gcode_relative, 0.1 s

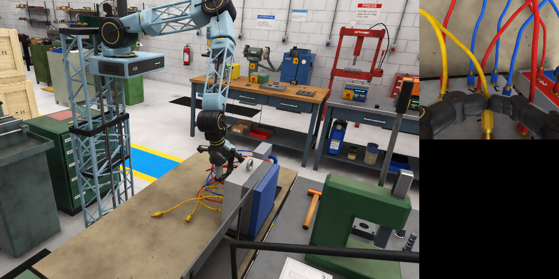R 686 -181 150, 22 30 -93, 10 94 32, 0, tips 0 -15 159, 30 94 177, 0 8 161, -30 94 177. Base. Camera 925 -1160 746, -29 87 -40, 94 34 5

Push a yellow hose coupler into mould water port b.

G91 G1 X1.1 Y-0.6 Z0.8
